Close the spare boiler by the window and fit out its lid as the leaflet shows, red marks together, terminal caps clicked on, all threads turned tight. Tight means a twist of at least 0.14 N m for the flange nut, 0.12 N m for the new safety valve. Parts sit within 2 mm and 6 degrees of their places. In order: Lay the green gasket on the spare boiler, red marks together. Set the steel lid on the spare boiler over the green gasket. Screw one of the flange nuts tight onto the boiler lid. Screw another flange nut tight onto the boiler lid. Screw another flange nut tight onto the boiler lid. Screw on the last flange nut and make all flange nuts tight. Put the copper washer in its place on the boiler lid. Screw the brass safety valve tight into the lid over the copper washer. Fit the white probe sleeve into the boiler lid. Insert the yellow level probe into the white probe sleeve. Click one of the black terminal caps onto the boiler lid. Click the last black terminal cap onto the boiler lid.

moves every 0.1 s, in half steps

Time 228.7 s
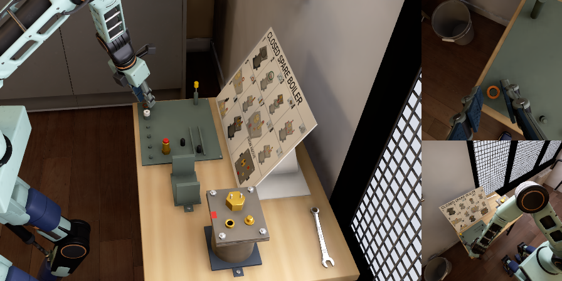C545 R461727529521593529579501439032e447593453

R500520500
R500512500
hold
hold
hold
R500500500500500500468
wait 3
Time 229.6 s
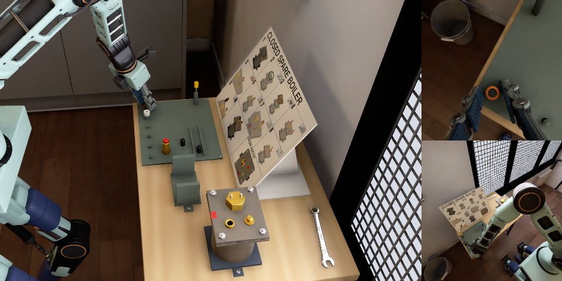C545 R461729529521593529579501439032e448595455

hold
hold
hold
hold
hold
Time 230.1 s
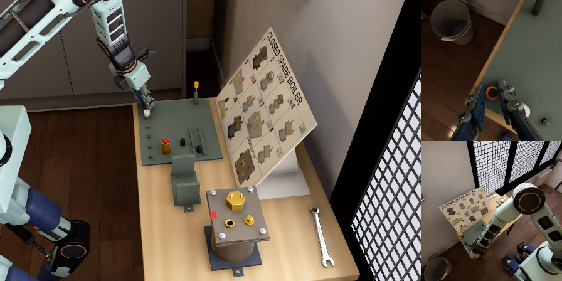C545 R461729529521593529579501439021e448595455

hold
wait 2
R500486500
R501470498
R501456496500502500500
R507446489500508500500
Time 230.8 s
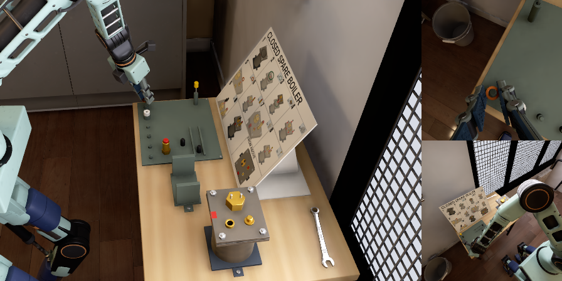C545 R461722528521593529578501438021e446591452

R516432473499512502500
R525424455497516503500e479456432
R533426441497518503500e479460424
R540432428499518504500e473462422
R544440421499518502500e471466424
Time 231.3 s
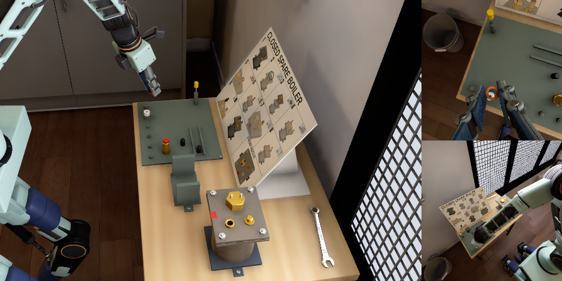C545 R470703513524594524568502427021e438580435

R547446419498520501500
R550450416498520501500
R548456414498520501500
R549460412498518501500e471486440
R551462412499518502500e474490443
